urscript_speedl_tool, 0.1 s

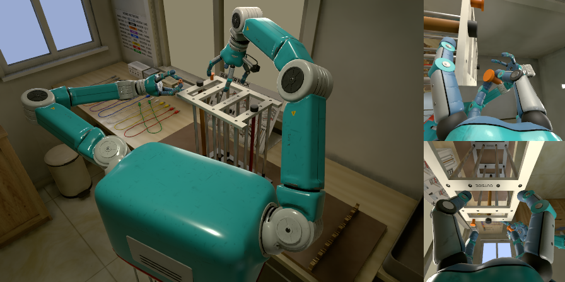R 33 437 927, -26 92 28, -96 -27 -2, 100, tips 0 -57 123, 57 0 123, 0 57 123, -56 0 123. L -135 487 1003, 99 -14 -3, -6 -61 79, 9, tips 0 10 123, 80 0 119, 0 -13 122, -80 0 120. Base. Camera 946, -2 61 80, 100 3 0

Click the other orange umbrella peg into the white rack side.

speedl(in_tool([0.000, 0.000, 0.000, 0.00, 0.00, 0.00]), a=5) # right
rq_move(53) # right
set_thumb([0.000, 0.000, 0.000]) # right
set_index([0.000, 0.000, 0.000]) # right
set_middle([0.000, 0.000, 0.000]) # right
set_ring([0.000, 0.000, 0.000]) # right
speedl(in_tool([-0.003, -0.004, -0.002, 0.32, 0.15, 1.82]), a=5) # left
rq_move(255) # left
set_thumb([0.000, 0.000, 0.000]) # left
set_index([0.000, 0.000, 0.000]) # left
set_middle([0.000, 0.000, 0.000]) # left
set_ring([0.000, 0.000, 0.000]) # left
set_base([0.000, 0.000, 0.00])
